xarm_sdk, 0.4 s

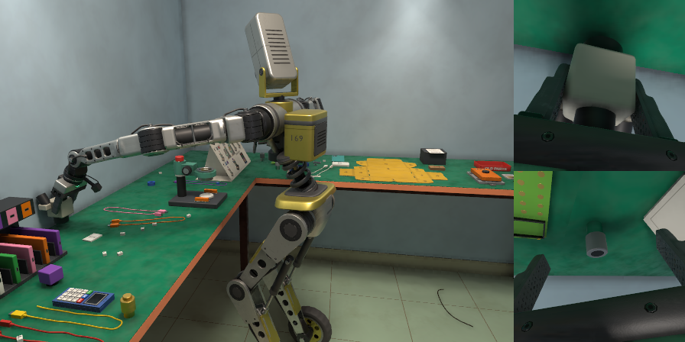R 435 -657 80, 40 -40 -83, 69 73 -2, 110. L 645 497 81, 49 10 -87, -21 98 0, 58. Base. Camera -544 1287 540, 45 -85 -26, -89 -46 -1
right.set_servo_cartesian([435.2, -657.1, 79.6, -179.0, 34.2, 137.3])
right.set_gripper_position(849)
left.set_servo_cartesian([644.7, 497.1, 81.4, -179.7, 29.7, -167.9])
left.set_gripper_position(447)
base.move(0.0, 0.0, 0.0)

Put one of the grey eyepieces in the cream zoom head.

right.set_servo_cartesian([435.9, -660.0, 74.8, -180.3, 35.0, 135.8])
left.set_servo_cartesian([644.4, 497.1, 84.0, -179.7, 30.1, -167.9])
left.set_gripper_position(367)
base.move(0.1, 0.1, 0.0)
